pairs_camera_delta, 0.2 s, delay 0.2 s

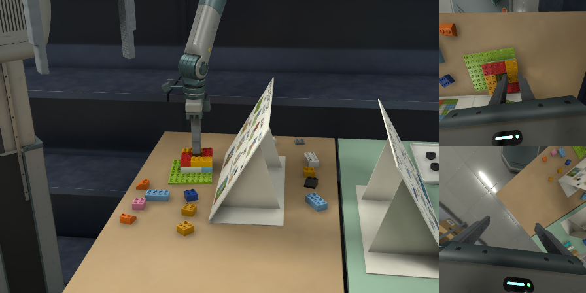R -203 -136 884, 2 91 40, 83 -24 51, 128. L -71 2 1800, 3 91 41, 2 -41 91, 28. Base. Camera 1604, -2 -91 -40

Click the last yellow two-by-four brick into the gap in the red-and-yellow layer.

R: position x=+0 y=+0 z=+1 | L: position x=+0 y=-4 z=-2 rotation rx=-0.2 ry=-0.1 rz=+0.0 grip=-28 | base forward=+0 left=+0 turn_left=+0.0
